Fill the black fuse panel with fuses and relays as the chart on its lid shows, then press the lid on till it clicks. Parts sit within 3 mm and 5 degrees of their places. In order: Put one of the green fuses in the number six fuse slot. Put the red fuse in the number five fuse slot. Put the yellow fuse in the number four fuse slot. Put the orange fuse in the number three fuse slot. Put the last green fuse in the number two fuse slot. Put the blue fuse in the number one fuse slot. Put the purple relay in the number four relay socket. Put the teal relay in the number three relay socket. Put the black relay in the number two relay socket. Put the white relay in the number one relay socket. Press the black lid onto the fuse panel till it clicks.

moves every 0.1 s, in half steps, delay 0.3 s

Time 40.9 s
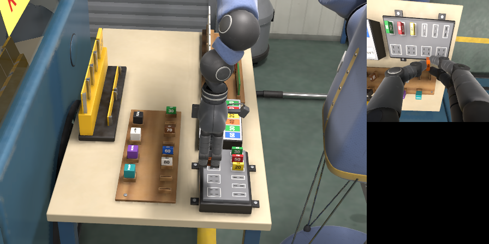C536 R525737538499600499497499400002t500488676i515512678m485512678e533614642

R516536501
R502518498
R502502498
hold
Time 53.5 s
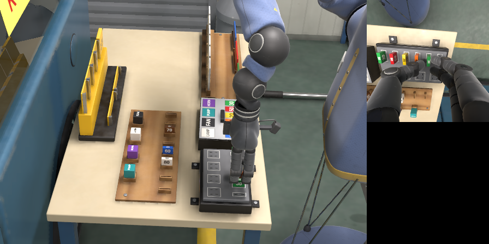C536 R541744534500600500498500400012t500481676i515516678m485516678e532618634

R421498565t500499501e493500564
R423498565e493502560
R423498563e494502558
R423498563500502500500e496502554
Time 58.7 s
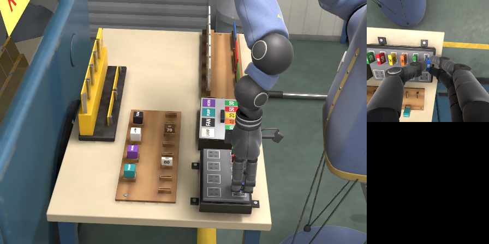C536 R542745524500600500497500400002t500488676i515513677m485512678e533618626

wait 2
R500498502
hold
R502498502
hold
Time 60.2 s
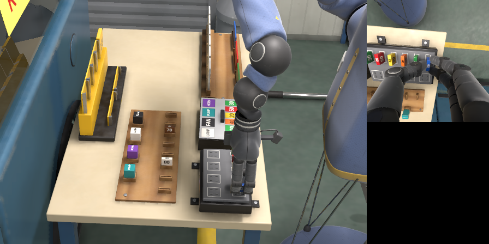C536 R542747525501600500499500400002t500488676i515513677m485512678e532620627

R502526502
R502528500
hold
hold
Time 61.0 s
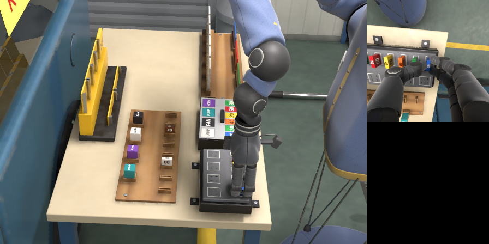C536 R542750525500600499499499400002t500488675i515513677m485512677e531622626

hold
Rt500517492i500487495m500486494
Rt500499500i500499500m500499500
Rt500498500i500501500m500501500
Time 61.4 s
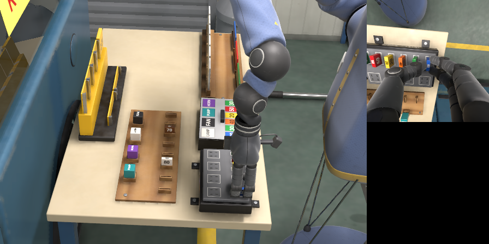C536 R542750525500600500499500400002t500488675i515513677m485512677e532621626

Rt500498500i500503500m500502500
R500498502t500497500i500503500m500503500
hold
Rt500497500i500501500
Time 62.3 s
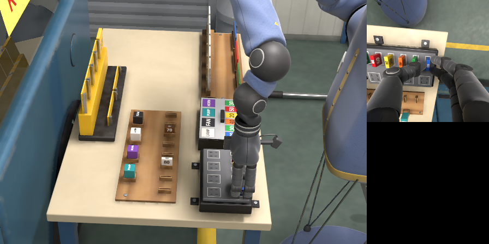C536 R542749525500600500499500400009t500485675i515516678m485516678e532621626

R471464519t500499501i500501500m500501500
R444474536e496484546
R420486549m500501500e492490554
R414494554i500501500m500501500e490496554
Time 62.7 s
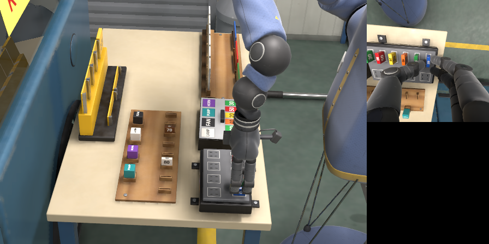C536 R541745525500600500499500400012t500481676i515516678m485516678e533619628

R414498554e488502553
R414498554500502502500t500499500i500501500e490502548
R414496554e490502544
R414496554e492504540
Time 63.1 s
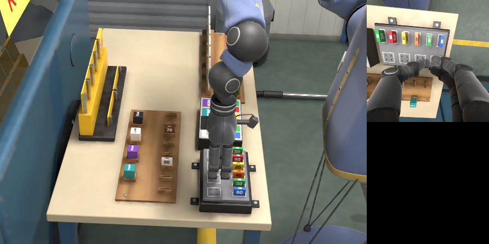C536 R526742535501600500499500400013t500481676i515517678m485517678e532616638

R414498554e494504536
R414498554e493506532
R414496552500502502500e493506528
R414498552e493506524
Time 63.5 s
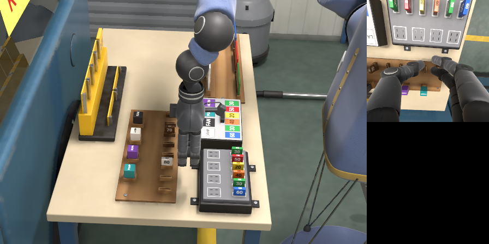C536 R508741546501600500498500400015t500480676i515518678m485518678e530617648

R414500552e493510520
R416502552e491512516
R428512545e488518511
R449526532502502502500
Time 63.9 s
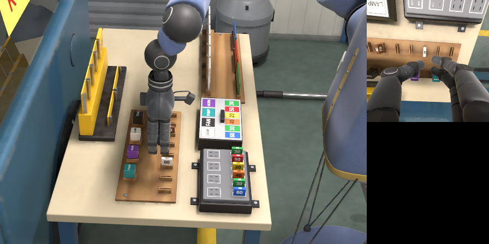C536 R489742557500600499497499400015t500480676i515518678m485518678e529617655

R475528515
R492514504
hold
hold
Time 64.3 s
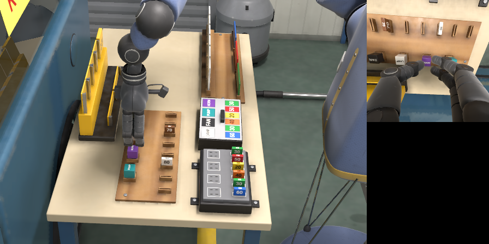C536 R474745567501600500497500400015t500480676i515518678m485518678e527621658

hold
hold
hold
R502498496
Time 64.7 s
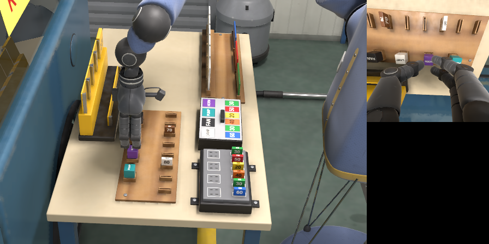C536 R473747568500600500496500400015t500480676i515518678m485518678e526622658

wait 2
R502498498
hold
Rt500495500i500505500m500505500
R502500498t500491500i500510500m500510500
R502504498
R502506498
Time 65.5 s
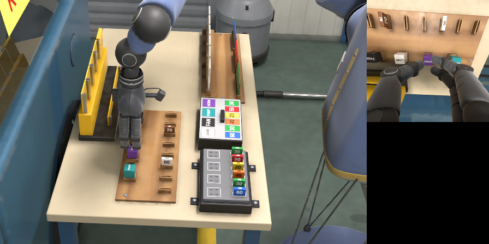C536 R473747567500600500496500400015t500480676i515518678m485518678e526622657

R502508500
R502512500
R502516498
R502520498
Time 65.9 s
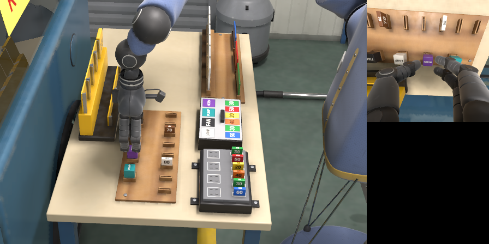C536 R473748567500600500496500400033t500472676i515527678m485527678e526622657

R500522498500498500500
R502514498
hold
R502498500
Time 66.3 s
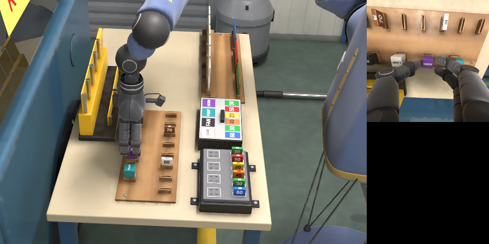C536 R473751567500600500496500400034t500471676i515528678m485527678e524625657

hold
hold
hold
Rt500504500i500496500m500495500
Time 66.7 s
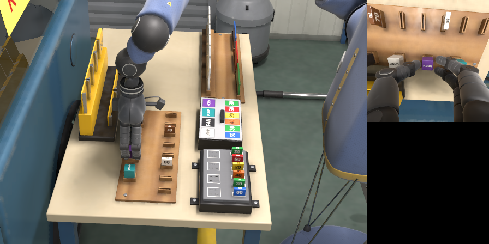C536 R473753567500600500497500400034t500471676i515528678m485527678e524626657

hold
Rt500504500i500496500m500495500
Rt500504501i500496501m500495500
Rt500499500i500496500m500499499
Rt500501500i500499500m500499500
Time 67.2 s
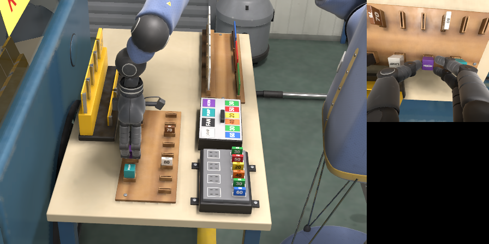C536 R473754567500600500497500400027t500474676i515525678m485524678e524626657

Rt500513495i500491496m500489496
Rt500527489i500482493m500480493
Rt500535482i500474489m500473488
Rt500533483
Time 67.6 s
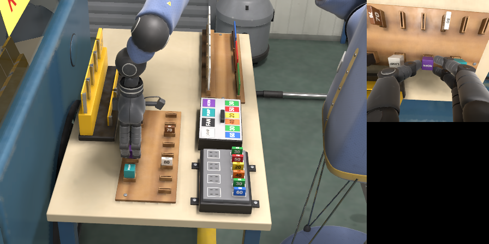C536 R473753567500600500497500400026t500474677i515523678m485523678e524626657

R502490498i500474489m500472488
R502476498
R506454498e514474501
R514430499e522460503
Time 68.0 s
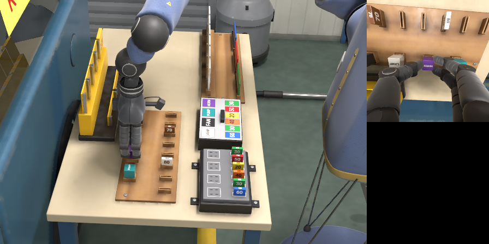C536 R473754567500600500497500400021t500478675i515522677m485522678e524626657

R534426497e526458511
R566440495e523464519
R588464494e517472523
R600482492e511482526
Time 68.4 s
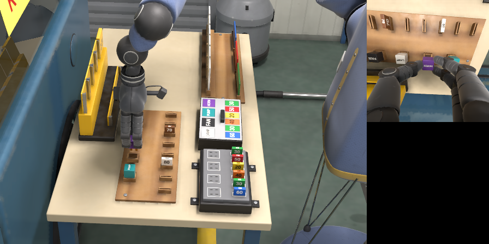C536 R474743567500600500497500400021t500478675i515522677m485522678e527620658

R606496491e507492522
R608502491e505494518
R606500491500502498500e505494516
R606498491e505494512
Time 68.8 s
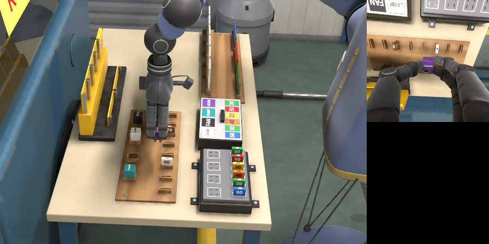C536 R492737566499600500497500400021t500478675i515522677m485522678e531613663

R604504492e502498506
R602516492e496506500
R580530493e488516495
R542538494e482524493
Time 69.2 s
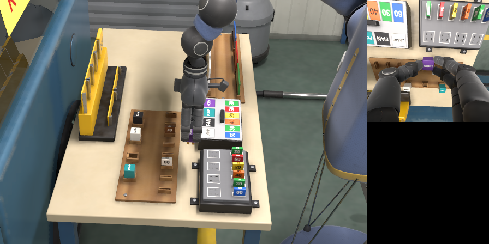C536 R514737565499600500496500400021t500478675i515522677m485522678e533611666

R514532497e484522495
R502518498
hold
hold
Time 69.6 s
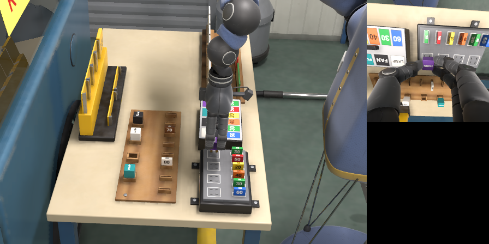C536 R528743564500600500496500400021t500478675i515522677m485522678e532613665

hold
R500500500
R500502502
R500506502500498500500
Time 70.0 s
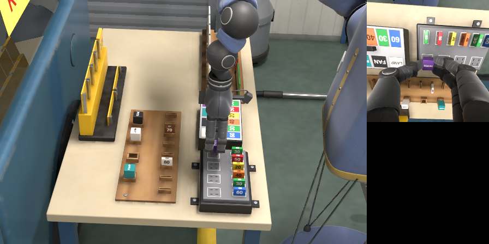C536 R528744564500600500496500400021t500478675i515522677m485522678e531614664

R502510500
R502512498500500500500
R502514498
R502518500
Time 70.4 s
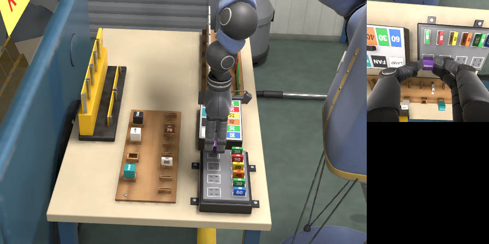C536 R527746564500600500497500400021t500478675i515522677m485522678e530615665

R502524500
R502528500
R502534500
hold
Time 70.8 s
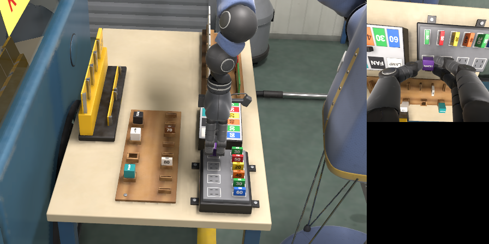C536 R527748564500600500497500400021t500479675i515522677m485522678e529616665

R502522498
R502510498
R502496498e504494498
R502494500
hold
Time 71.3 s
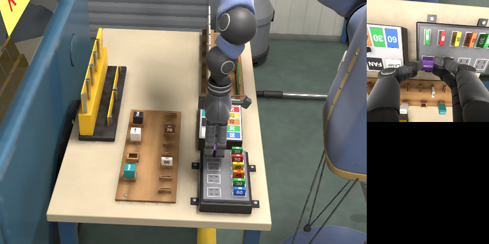C536 R527749564500600499497499400021t500478675i515521677m485521677e528618665

hold
Rt500517494i500487496m500486496
Rt500499500i500499500m500499500
Rt500499500i500501500m500501500
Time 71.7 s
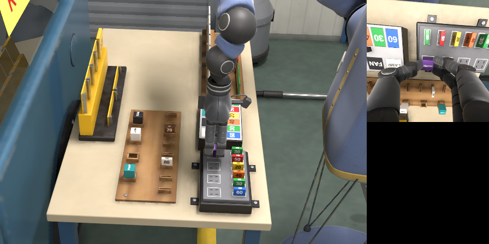C536 R527749564500600499497499400021t500478675i515521677m485521677e529617665

Rt500498500i500502500m500502500
Rt500498499i500502499m500502499
hold
hold
Rt500501500
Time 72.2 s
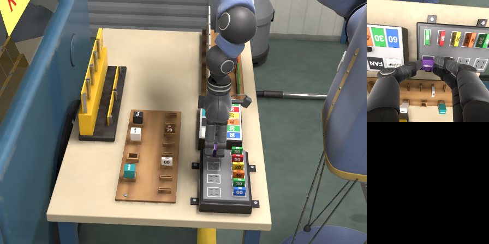C536 R527748564500600500497500400026t500475676i515524678m485524678e529617664

R502494498
R502486496
R498474494
R490464492t500499501i500501501m500502501
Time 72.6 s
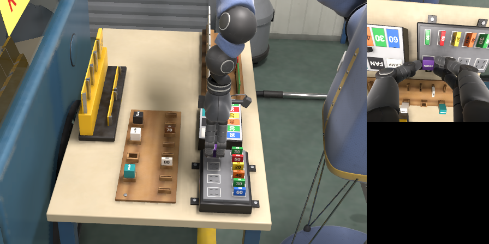C536 R528748564500600500497500400029t500474675i515525677m485525677e529617664

R467464487t500498501i500502501
R437474479t500497501e505494484
R413486472e499502472
R405494468t500498501m500501500e494508464
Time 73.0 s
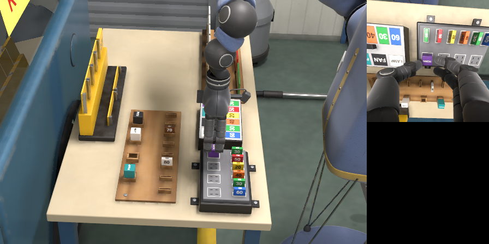C536 R526743563500600500497500400029t500474675i515526677m485525678e531614665

R405498468e490514460
R405500470i500501500e490516456
R407498470e492518452
R405498468e492520448
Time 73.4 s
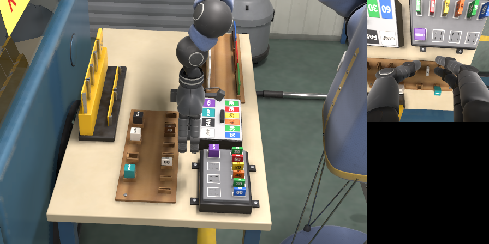C536 R508740558501600500497500400033t500472676i515527678m485527678e531614660

R407502468e492524444
R407508470e490528442
R423528475e484538449
R447552482e478546463
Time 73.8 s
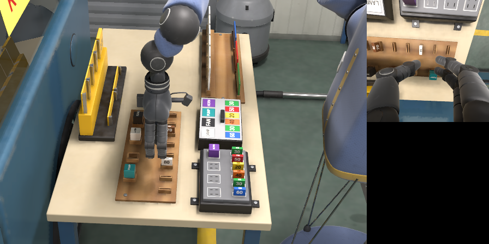C536 R487740552501600500497500400034t500471677i515527678m485527678e529617650

R474560489
R492548496
R502528500
hold
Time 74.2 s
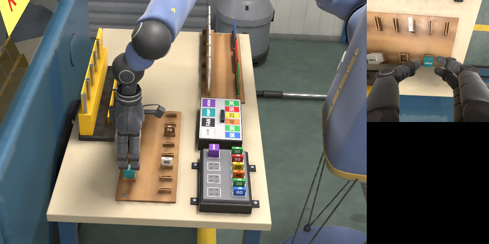C536 R472748547501600500497500400034t500471677i515527678m485527678e527624639

hold
hold
hold
hold
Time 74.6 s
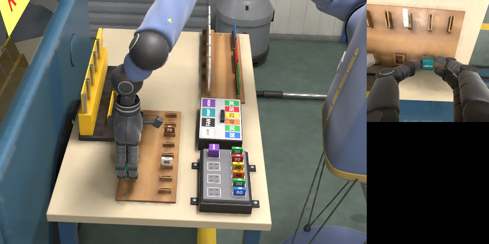C536 R472753547500600500497500400034t500471677i515527678m485527678e524629638

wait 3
R500498502t500505500i500496500m500495500
hold
Rt500505500i500496500m500495500
Rt500505500i500496500m500495500
Rt500501499i500500501m500499499
Rt500513495i500491497m500490496
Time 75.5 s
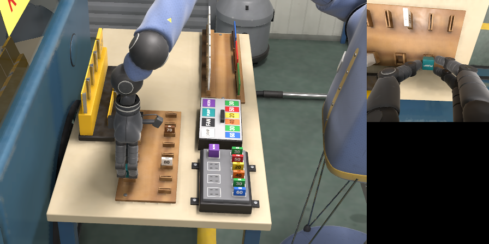C536 R472754547500600500497500400027t500475677i515525678m485524678e524629639

Rt500526488i500481492m500480492
Rt500534483i500473489m500473489
Rm500473489
hold
R502488500i500474489m500473489
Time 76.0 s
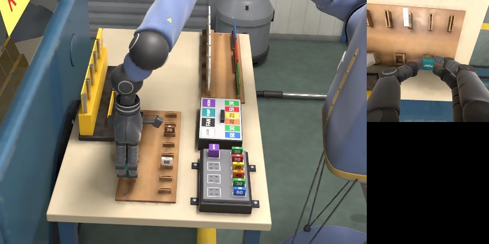C536 R472754547500600500497500400022t500478676i515523678m485522678e524629639

R502474500
R506452500
R512428499e522462501
R534422503e526452511
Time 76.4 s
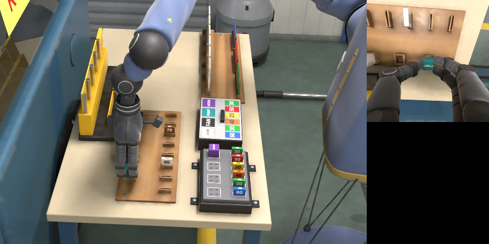C536 R472753547500600500497500400021t500479676i515523677m485522677e524628639

R564434505e523454525
R590458506e516466535
R602482508e510478538
R606496507e506486536
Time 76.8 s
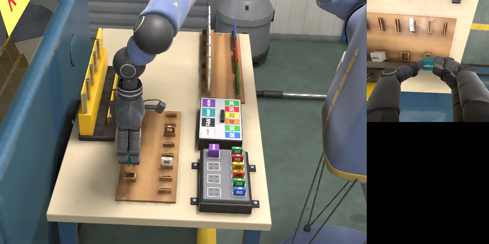C536 R475741548500600500497500400021t500479676i515523677m485522677e529620641

R608500505e503490532
R610498505e501492528
R610500507e501494524
R606508507e499500518
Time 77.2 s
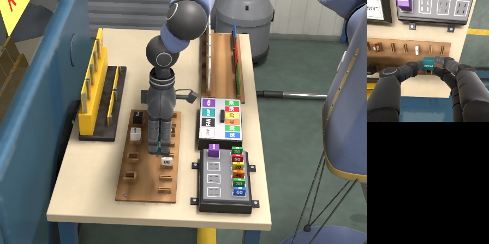C536 R494735549499600500497500400021t500479676i515523677m485522677e532614649

R602522506e494508510
R578534503
R542542500
R514536499
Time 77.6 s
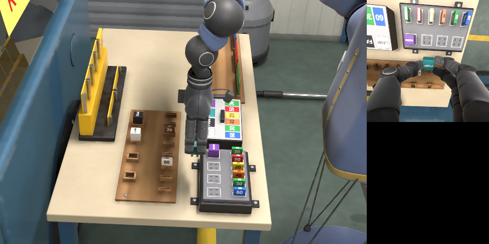C536 R517736551499600500497500400021t500479676i515523677m485522677e533612654

hold
hold
hold
R502498498
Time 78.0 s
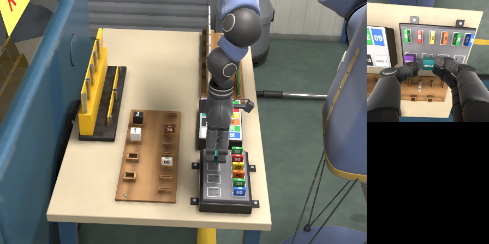C536 R527744551500600500497500400021t500479676i515523677m485522677e530616653

hold
hold
R500500498
hold
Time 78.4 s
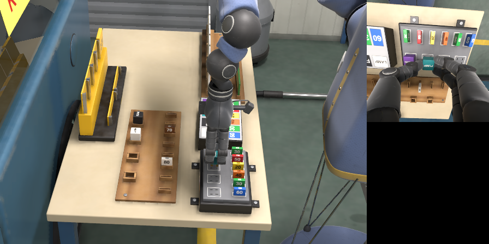C536 R527744551500600500497500400021t500479676i515523677m485522677e530616653

hold
R502498498
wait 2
R502500502500502500500
R500500504
R500502504
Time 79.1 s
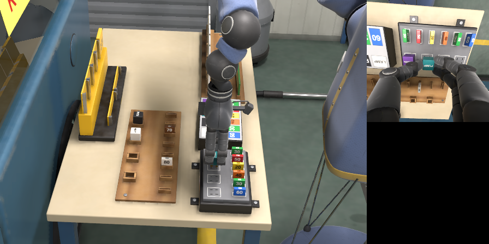C536 R527744551500600500497500400021t500479676i515523677m485522677e530616653

R502504502
R502508500
R502510498
R502510498
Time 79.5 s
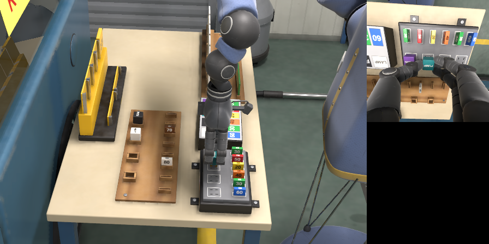C536 R527745552500600500496500400021t500479676i515523677m485522677e529617654

R502512500
R502518500
R502522500t500531485
R502526500e494512492
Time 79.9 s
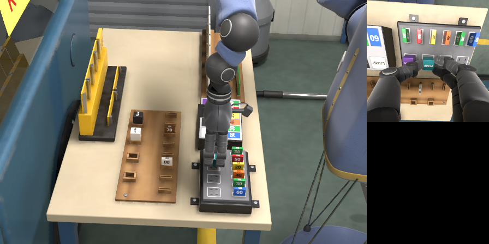C536 R527747552500600500496500400021t500479675i515523677m485522677e529618653

R502532500t500532484i500475490
R502526500
R502522500
R502510500
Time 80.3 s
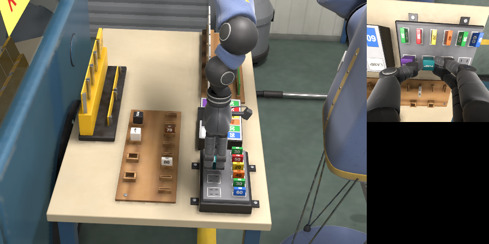C536 R527749552500600500496500400021t500479675i515523677m485523677e528619653

R502498500
R502496500
R502496500
hold
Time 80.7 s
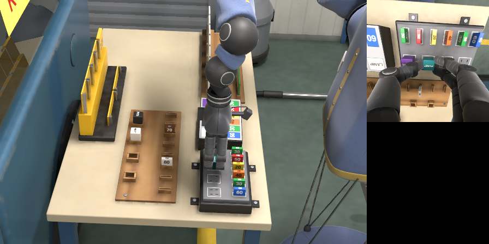C536 R527749552500600500496500400021t500479675i515523677m485523677e528619652

hold
Rt500517494i500487496m500486496
Rt500500499i500499500m500499500
Rt500499500i500501500m500501500
Rt500497500i500502500m500502500
R502498500t500497500i500503500m500503500
hold
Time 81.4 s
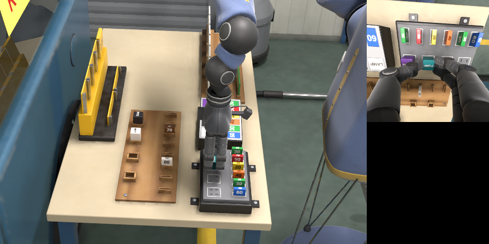C536 R527748552500600500496500400022t500479676i515523678m485523678e528619653

Rt500497500i500501500
Rt500497500i500499499
Rt500496500
Ri500499500
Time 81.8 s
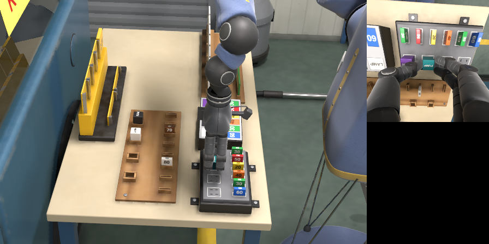C536 R527748552500600500496500400027t500477675i515527678m485527678e528619653

R502492502
R502484500t500495501
R498474504
R490464510t500498501
R471464529i500501500
R448474554t500500501e508486556
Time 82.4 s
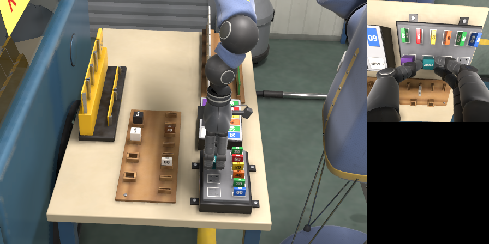C536 R527747552500600500496500400029t500475675i515526678m485527678e529618653

R431486573t500499501e507490568
R425494579e503498570
R425498579i500501500e501504566
R425498579t500499500e503504560
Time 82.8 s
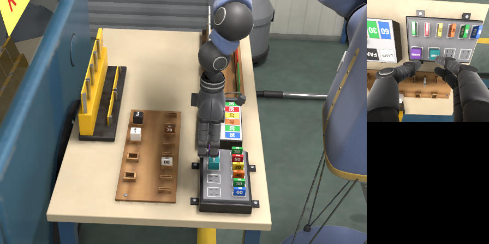C536 R521741558500600500496500400032t500473676i515526678m485527678e531614660

R425498577e504504556
R425498577e504504552
R427498577502500502500
R425496575
